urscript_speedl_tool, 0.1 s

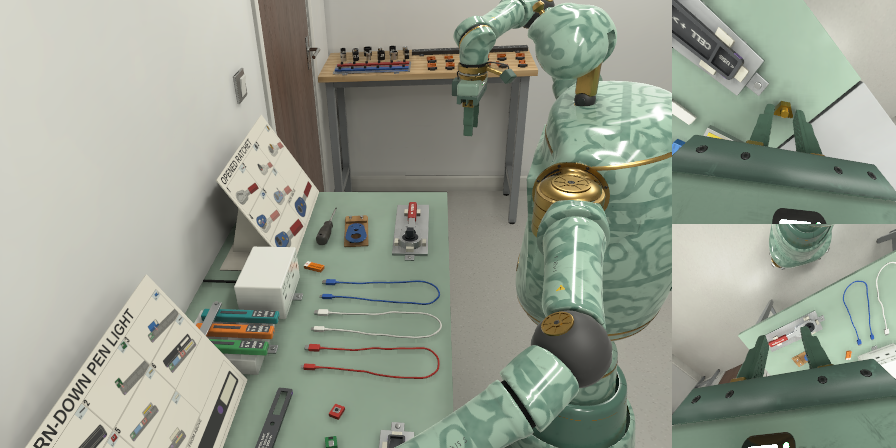R 280 555 1321, 0 100 0, -40 0 -92, 46. L 0 844 431, 0 100 0, 36 1 -93, 28. Base. Camera 875, -4 52 85, 100 8 0

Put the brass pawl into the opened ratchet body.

speedl(in_tool([0.000, 0.000, 0.000, 0.00, 0.00, 0.00]), a=5) # right
rq_move(149) # right
speedl(in_tool([0.000, 0.000, 0.000, 0.00, 0.00, 0.00]), a=5) # left
rq_move(255) # left
set_base([0.000, 0.000, 0.00])
